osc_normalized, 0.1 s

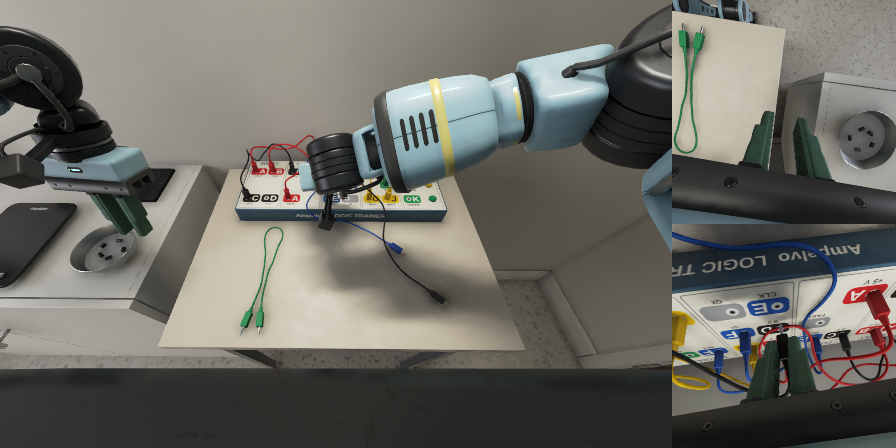R 593 18 890, 65 8 -76, -14 99 -1, 11. L 416 320 961, -28 3 -96, 10 99 0, 22. Base. Head 0 54. Camera 200 0 1264, 59 0 -81, 0 -100 0

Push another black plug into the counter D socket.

[0.000, 0.000, 0.000, 0.000, 0.000, 0.000, 1.00, 0.000, 0.000, 0.000, 0.000, 0.000, 0.000, 0.61, 0.000, 0.000, 0.000, 0.000, 0.000]
